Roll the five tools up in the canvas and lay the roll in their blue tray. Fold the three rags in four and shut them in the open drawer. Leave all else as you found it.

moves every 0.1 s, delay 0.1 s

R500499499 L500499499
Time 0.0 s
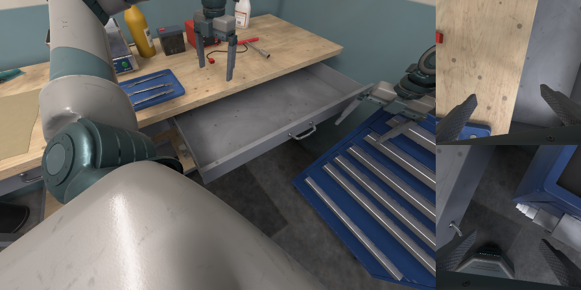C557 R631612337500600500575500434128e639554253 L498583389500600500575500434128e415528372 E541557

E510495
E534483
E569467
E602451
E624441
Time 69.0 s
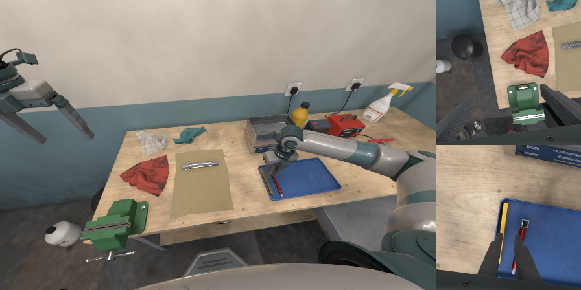C549 R565662343500600500598500518021e641590304 L382586332500600500599500514128e340531259 E492548

R498513498501499500495
R498512498
R499510498500499500500
R499506499
hold
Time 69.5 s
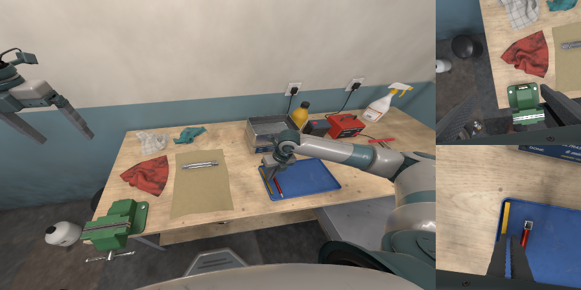C549 R564667342500600500598500519009e640591305 L382586332500600500599500514128e340531259 E492548

hold
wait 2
R500501499
R500503499
R501505499
R501506499
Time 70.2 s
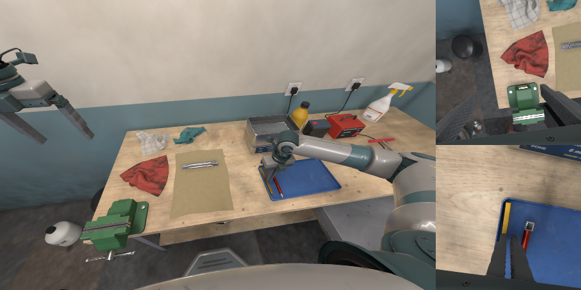C549 R564668342500600500598500519009e640592305 L382586332500600500599500514128e340531259 E492548

R501506499
R500499499
hold
hold
hold
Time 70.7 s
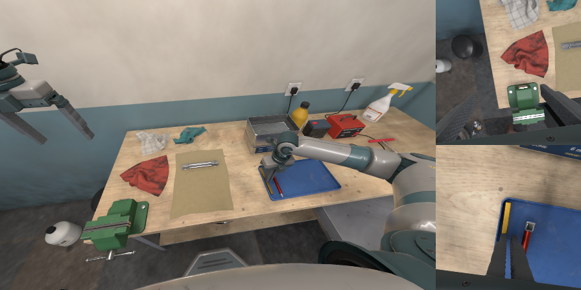C549 R564669343500600500598500519009e640592305 L382586332500600500599500514128e340531259 E492548

hold
hold
R501500499
hold
R502500500
R503500500
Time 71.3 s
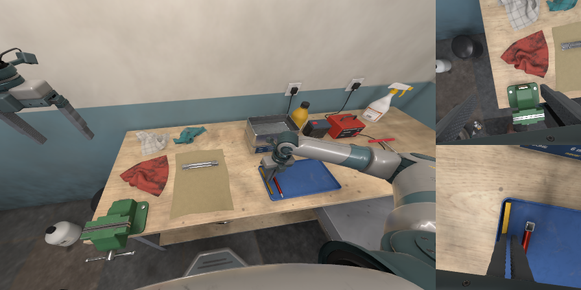C549 R564669342500600500598500519009e640592305 L382586332500600500599500514128e340531259 E492548

R505500500
R506500500
R507500500
R508500500
R507500500
